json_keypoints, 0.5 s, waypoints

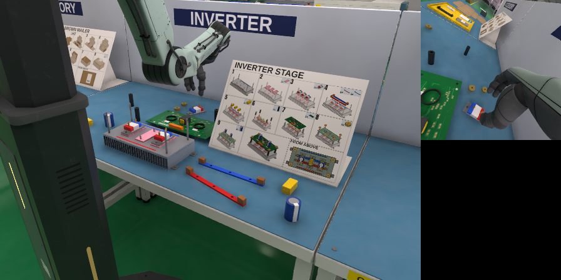R 556 295 105, 0 0 -100, 18 98 0, 54, tips 19 20 149, 31 93 150, 8 93 150, -13 49 80. Base. Camera -268 -623 517, 62 63 -46, 71 -70 0
{"arm": {"points": [556.2, 294.7, 224.7, 549.5, 258.7, 104.6, 562.6, 331.5, 104.9], "thumb": [19.3, 19.6, 148.8], "index": [30.8, 92.6, 150.2], "middle": [8.2, 92.6, 150.0], "ring": [-13.3, 48.5, 79.7]}, "base": [0.0, 0.0, 0.000]}

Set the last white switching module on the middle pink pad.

{"arm": {"points": [557.5, 292.9, 148.5, 552.3, 265.9, 28.4, 562.1, 320.3, 28.5], "thumb": [19.4, 28.5, 148.9], "index": [30.7, 81.6, 150.2], "middle": [8.2, 82.7, 150.0], "ring": [-13.3, 48.5, 79.1]}}
